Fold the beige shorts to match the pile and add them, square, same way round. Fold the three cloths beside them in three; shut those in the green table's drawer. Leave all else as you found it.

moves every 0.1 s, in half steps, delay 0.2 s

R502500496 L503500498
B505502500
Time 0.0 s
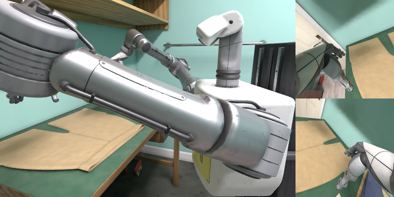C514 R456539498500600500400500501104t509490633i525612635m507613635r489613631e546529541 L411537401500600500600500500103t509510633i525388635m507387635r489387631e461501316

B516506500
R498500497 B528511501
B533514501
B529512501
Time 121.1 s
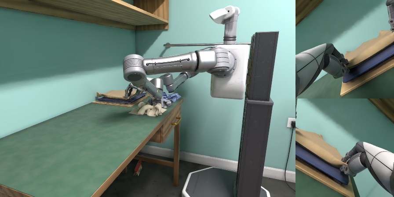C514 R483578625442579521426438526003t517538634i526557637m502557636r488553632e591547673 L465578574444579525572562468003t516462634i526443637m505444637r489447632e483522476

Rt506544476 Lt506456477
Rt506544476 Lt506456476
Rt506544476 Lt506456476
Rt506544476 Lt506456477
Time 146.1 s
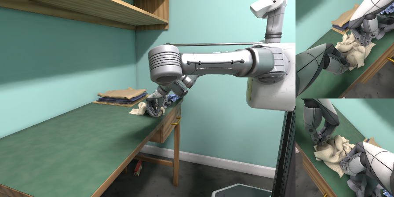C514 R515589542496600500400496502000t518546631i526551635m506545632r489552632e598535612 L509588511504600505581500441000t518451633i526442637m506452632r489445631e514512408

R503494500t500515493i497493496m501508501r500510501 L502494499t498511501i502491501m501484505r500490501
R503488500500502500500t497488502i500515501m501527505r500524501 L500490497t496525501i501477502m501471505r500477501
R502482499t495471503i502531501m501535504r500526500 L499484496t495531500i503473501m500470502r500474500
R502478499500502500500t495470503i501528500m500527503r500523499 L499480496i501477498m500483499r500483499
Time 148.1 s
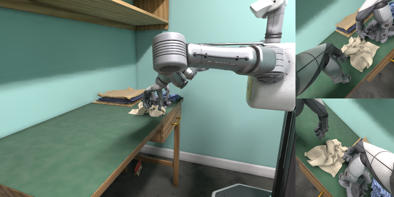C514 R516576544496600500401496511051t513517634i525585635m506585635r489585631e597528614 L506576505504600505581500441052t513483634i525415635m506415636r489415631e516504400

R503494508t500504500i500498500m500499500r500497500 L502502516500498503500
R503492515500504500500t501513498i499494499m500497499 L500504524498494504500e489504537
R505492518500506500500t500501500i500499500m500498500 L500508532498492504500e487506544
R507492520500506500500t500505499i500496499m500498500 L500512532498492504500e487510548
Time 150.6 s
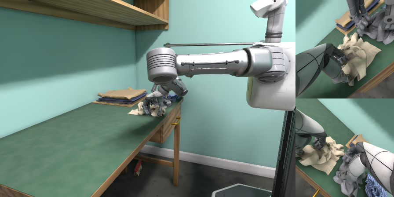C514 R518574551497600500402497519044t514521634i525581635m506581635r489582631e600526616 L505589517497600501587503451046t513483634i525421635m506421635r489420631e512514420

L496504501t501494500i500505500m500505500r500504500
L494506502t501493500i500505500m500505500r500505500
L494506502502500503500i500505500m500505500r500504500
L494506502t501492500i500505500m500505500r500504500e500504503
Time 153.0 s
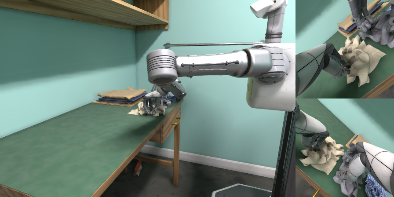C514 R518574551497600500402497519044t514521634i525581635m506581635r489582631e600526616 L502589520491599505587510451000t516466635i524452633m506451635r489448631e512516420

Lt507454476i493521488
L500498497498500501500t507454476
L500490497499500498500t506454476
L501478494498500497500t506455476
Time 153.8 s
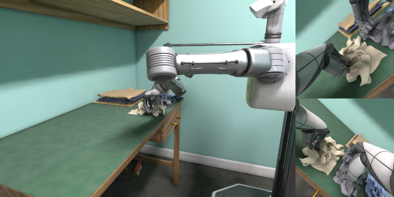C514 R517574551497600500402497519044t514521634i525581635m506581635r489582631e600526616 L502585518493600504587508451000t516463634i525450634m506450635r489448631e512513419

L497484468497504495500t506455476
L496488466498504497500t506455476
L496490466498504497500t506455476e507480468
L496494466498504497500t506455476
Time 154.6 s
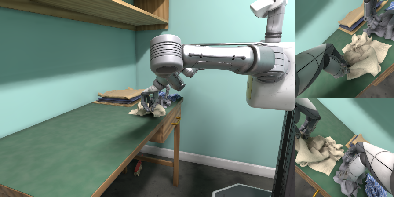C514 R517574551497600500402497519044t514521634i525581635m506581635r489582631e600526616 L500580506499600501584501446000t516463634i525450634m506450635r489448631e515505406

L498498484t506455476
Lt506455476
Lt506455476
Lt506455476
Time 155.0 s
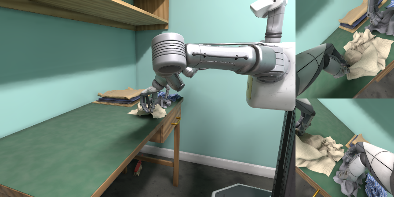C514 R517574551497600500402497519044t514521634i525581635m506581635r489582631e600526616 L499580501500600500584500445000t516463634i525450634m506450635r489448631e516504401

Lt506455476
R502500499t500502500i500499500m500498500r500498500 Lt506455476
R500504493500502500500i500500501m500499500r500496500 Lt506455476
R496508488t501509499i500496500m500497500r500497500 Lt506455476
R495512482t500501500i500499500m500498500r500499500 Lt506455476
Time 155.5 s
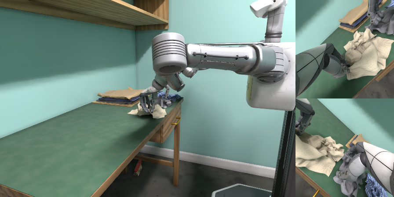C514 R517574550497600500402497519043t514522634i525581635m506580635r489581631e600526616 L499580501500600500584500445000t516463634i525450634m506450635r489448631e516504401

R493518480500502500500t500502500i500497500e478508483 Lt506455476
R493522480t499497500i500499500e477510482 Lt506455476
R493522480500502500500i500499500e480516482 Lt506456476
R496524483500502500500r500499500 Lt506456476
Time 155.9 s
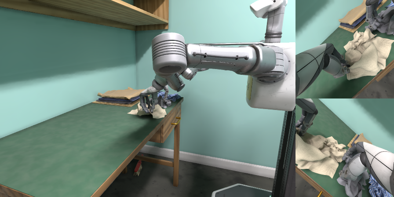C514 R516577547497600500402497521037t514525634i525578636m506578635r489579631e597528614 L499580501500600500584500445000t516462634i525450634m506450635r489448631e516504401

R498528490500504500500 Lt506455476
R501530494 Lt506455476
R502530499 Lt506455476
R502528499 Lt506455476
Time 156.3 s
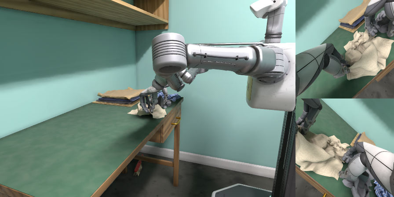C514 R515583544498600500403497523038t514523634i525578635m506578635r489578631e594531611 L499580501500600500584500445000t516462634i525450634m506450635r489448631e516504401

R502524499 Lt506455476
R502518499 Lt506455476
R503512500 Lt506456476
R503506500 Lt506456476
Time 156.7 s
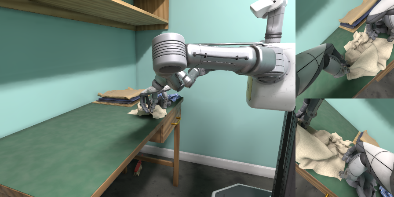C514 R515588544497600501403497523038t514523634i525578635m506578635r489578631e595536610 L499580501500600500584500445000t516462634i525450634m506450635r489448631e516504401

Lt506455476
Lt506455476
Rt500500501 Lt506455476
Rt500501501i500498500m500498500r500498500 Lt506455476
Rt501504500i500495500m500495500r500495500 Lt506456476
R506504501t501505500m500495500 Lt506456476
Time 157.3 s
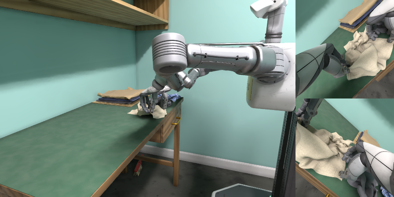C514 R515589544497600500403497523038t514523634i525578635m506578635r489578631e595537610 L499580501500600500584500445000t516462634i525450634m506450635r489448631e516504401

Rt501506500i500495500m500495500r500495500 Lt506456476
R507504500i500494500m500495500r500495500 Lt506455476
R507506500501500502500t501506500i500494500m500495500r500495500 Lt506455476
R507506500t501506500i500493500m500495500r500495500 Lt506456476
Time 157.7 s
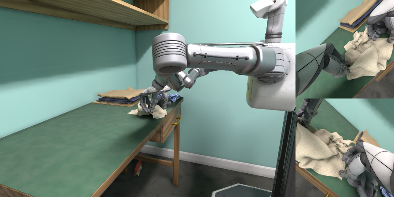C514 R515589544497600500403497523032t514526634i525575636m506573635r489573631e595536610 L499580501500600500584500445000t516462634i525450634m506450635r489448631e516504401

R509506499t501506500i500492500m500495500r500495500 Lt506456476
R509506499t501507500i500492500m500495500r500495500 Lt506455476
R508506497501500502500t501507499i500493499m500495500r500495500 Lt506455476
R508506497t501507500i499496499m500495500r500495500 Lt506455476
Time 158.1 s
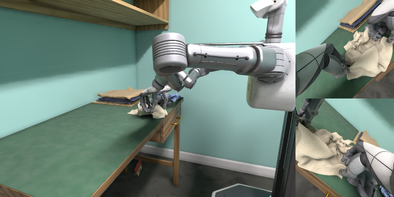C514 R516589544496600501403496523022t515530635i525570637m506566635r489567631e595537610 L500580501500600500584500445000t516462634i525450634m506450635r489448631e516504401

R510506498501500502500t501506500m500495500r500495500 Lt506456476
R510506498t501505500m500495500r500495500 Lt506456476
R509506499500500500500t501506500i500498499m500494500r500495500 Lt506456476
R506506498500500500500t501505500m500494500r500495500 Lt506455476
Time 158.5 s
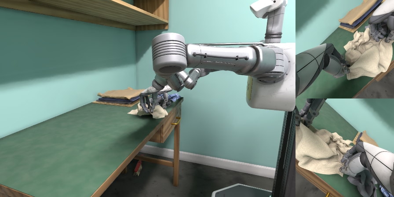C514 R516589543494600501403494523010t516538635i525568637m506560636r489560631e596538610 L499580501500600500584500445000t516462634i525450634m506450635r489448631e516504401

R504506499t501505499m500494499r500495500 Lt506455476
Rt501507500m500495499r500496500 Lt506456476
Rt501511496i499494498m500496497r500499500 Lt506456476
Rt503528488i498485495m499490495 Lt506456476
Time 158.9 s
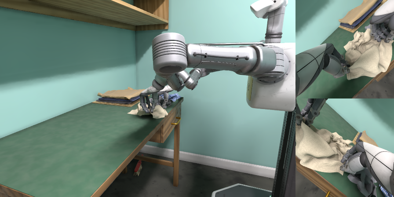C514 R517589543494600501403494523002t517542635i525566636m507555637r489554631e596538611 L500580501500600500584500445000t516462634i525450634m506450635r489448631e516504401

Rt506542476i497477490m498484491r500499500 Lt506455476
Rt506543474i497478490m498483491r500499500 Lt506455476
Rt506542475 Lt506456476
Rt506542475 Lt506456476
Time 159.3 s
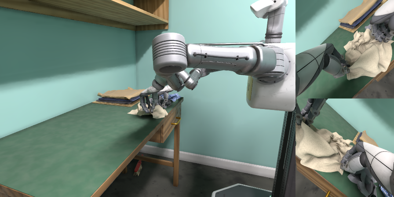C514 R517589543494600502403494523000t518546634i525560634m507555636r489553632e596538611 L499580501500600500584500445000t516462634i525450634m506450635r489448631e516504401

Rt506541475 Lt506456476
Rt506541475 Lt506456476
Rt506541475 Lt506456476
Rt506541475 Lt506456476
R502502499t506541475 Lt506456476
R502494499499500498500t506541475 L502494499t506456476
R502482499498500494500t506541475 L502490499t506456476
R502468499497500492500t506541475e492468503 L500484497t506456476
R500456500499500491500t506541475e490460502 L501480494t506456476
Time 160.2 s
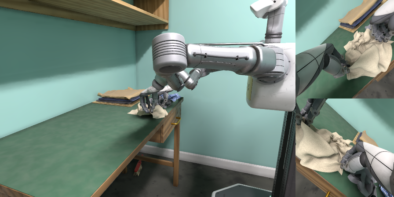C514 R517589543494600501403494523000t518547634i525560634m507555636r489552631e596538611 L499580501500600500584500445000t516462634i525450634m506450635r489448631e516504401

R500452500498500494500t506541475e492462503 L500476493500498500500t506456476
R500454500t506541475e494470502 L498474490500496500500t506456476
R499456498t506541475e493470500 L495474486500496500500t506456476
R496454498t506541475 L494472485500496500500t506456476
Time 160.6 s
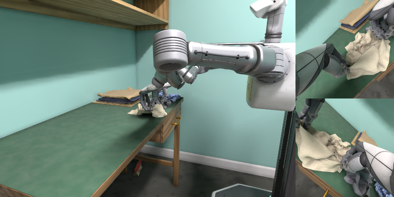C514 R517581543500600500403500523000t518547634i525560634m508554636r489552631e594531611 L499576500500600500584500446000t516462634i525450634m506450635r489448631e517502400

R498454497t506541475 L489468481500496500500t506456476
R498456497t506541475 L489468478500494500500t506456476
R497462495t506541475 L489472478t506456476e511474488
R498468497t506541475 L492474481500496500500t506456476e509478489
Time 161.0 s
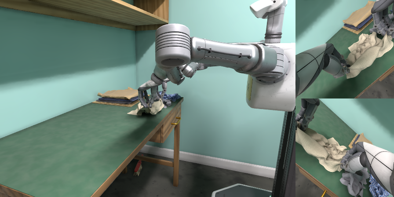C514 R516573543500600500403500523000t518547634i525560634m508554636r489552631e593525611 L497571497500600500586500448000t516462634i525450634m506450635r489448631e519498396

R498474497t506541475 L492478486t506456476
R499482498t506541475 L495484489t506456476
Rt506541475 Lt506456476
R503496500t506541475 Lt506456476
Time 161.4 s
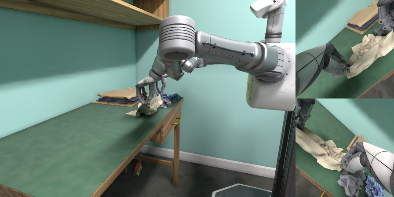C514 R516566542500600500403500523000t518547634i525560634m508554636r489552631e592521610 L495566493500600500587500451000t516462634i525450634m506450635r489448631e521494393

Rt506541475 Lt506456476
Rt506541475 Lt506456476
Rt506541475 Lt506456476
Rt506541475 Lt506456476
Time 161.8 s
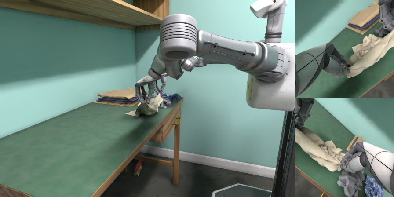C514 R515565542500600500403500523000t518547634i525560634m508554636r489552631e592520610 L495565492500600500587500451000t516462634i525450634m506450635r489448631e522493392

Rt506541475 Lt506456476
R502494499t506541475 L502494499t506456476
R499480498501500504500t506541475 L500480497501498504500t506456476
R496464498503500508500t506541475 L498464497503498508500t506456476
R495448496502502510500t506541475 L494446495504498509500t506456476
